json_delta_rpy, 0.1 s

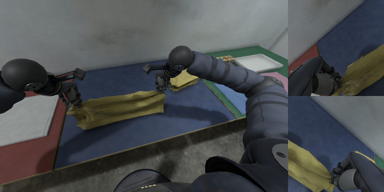R 463 -209 138, -15 0 -99, 99 -4 -15, 0, tips 17 38 125, 22 52 126, 4 50 127, -13 47 121, -27 49 110. L 470 156 160, -15 0 -99, -99 3 15, 0, tips 15 -39 125, 22 -52 126, 4 -53 126, -13 -47 122, -28 -49 110. Base. Camera 125 -23 529, 63 -19 -76, -29 -96 0

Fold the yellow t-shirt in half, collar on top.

{"right": {"position": {"x": -3.5, "y": -0.3, "z": 2.0}, "rotation": {"roll": -0.1, "pitch": 1.3, "yaw": 0.0}}, "left": {"position": {"x": -4.7, "y": 0.0, "z": 1.9}, "rotation": {"roll": -0.1, "pitch": 1.4, "yaw": 0.1}}}
